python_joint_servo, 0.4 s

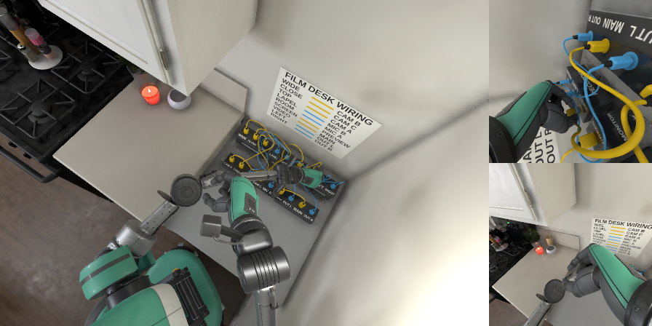R joints 140 -7 -48 47 102 -86 53, 401 203 507, -38 55 -74, 82 57 0, 10, tips 15 29 124, 15 65 126, 6 43 74, -10 40 66, -22 39 59. L joints 118 21 -118 50 104 -24 -52, 832 162 88, 68 34 -65, -42 91 2, 4, tips 15 -34 124, 17 -61 125, 7 -43 70, -10 -41 61, -21 -40 56. Torso joints 159. Base. Camera 353 72 1028, 25 26 -93, 85 -52 8
right.servo_j([2.436, -0.124, -0.834, 0.813, 1.775, -1.496, 0.927])
right.gripper.move(0.010)
right.move_thumb(0.015, 0.029, 0.124)
right.move_index(0.015, 0.065, 0.126)
right.move_middle(0.006, 0.043, 0.074)
right.move_ring(-0.010, 0.040, 0.066)
right.move_little(-0.022, 0.039, 0.059)
left.servo_j([2.057, 0.374, -2.052, 0.880, 1.821, -0.427, -0.908])
left.gripper.move(0.004)
left.move_thumb(0.015, -0.034, 0.124)
left.move_index(0.017, -0.061, 0.125)
left.move_middle(0.007, -0.043, 0.070)
left.move_ring(-0.010, -0.041, 0.061)
left.move_little(-0.021, -0.040, 0.056)
torso.move(0.159)
base.move(0.000, 0.000, 0.000)

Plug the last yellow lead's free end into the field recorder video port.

right.servo_j([2.435, -0.125, -0.834, 0.813, 1.775, -1.495, 0.927])
right.move_index(0.015, 0.064, 0.126)
right.move_ring(-0.010, 0.041, 0.067)
right.move_little(-0.021, 0.039, 0.059)
left.servo_j([2.056, 0.373, -2.052, 0.877, 1.822, -0.429, -0.910])
left.gripper.move(0.016)
left.move_thumb(0.015, -0.025, 0.125)
left.move_index(0.014, -0.067, 0.125)
left.move_middle(0.007, -0.044, 0.074)
left.move_ring(-0.010, -0.040, 0.064)
left.move_little(-0.022, -0.040, 0.058)
